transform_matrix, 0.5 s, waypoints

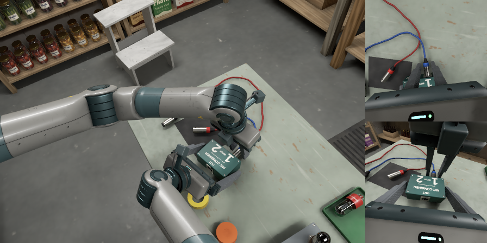R 669 147 26, 77 22 -60, 28 -96 0, 126. L 740 143 30, 17 3 -98, 27 -96 2, 34. Camera 474 -191 770, 19 56 -81, 88 -46 -12
right matrix: 0.580 0.275 0.767 0.669 0.163 -0.961 0.221 0.147 0.798 -0.003 -0.603 0.026; gripper: 0.126
left matrix: 0.947 0.270 0.173 0.740 0.270 -0.962 0.026 0.143 0.174 0.022 -0.985 0.030; gripper: 0.034

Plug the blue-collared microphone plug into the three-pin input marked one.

right matrix: 0.581 0.270 0.768 0.631 0.160 -0.963 0.217 0.137 0.798 -0.003 -0.603 0.081; gripper: 0.128
left matrix: 0.946 0.270 0.181 0.735 0.270 -0.963 0.026 0.143 0.182 0.024 -0.983 0.097
